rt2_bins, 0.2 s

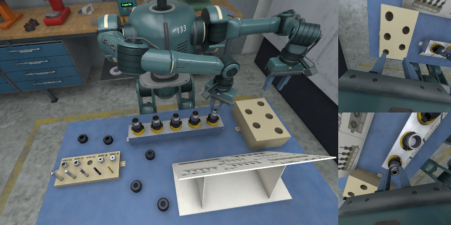R 326 176 155, 1 -1 -100, -71 -70 0, 23. L 316 397 237, 0 0 -100, -8 -100 0, 46. Base. Camera 760 -65 690, -64 6 -77, 13 99 -3

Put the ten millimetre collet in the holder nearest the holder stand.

0 128 128 128 128 128 128 176 128 128 128 128 128 128 149 128 128 128
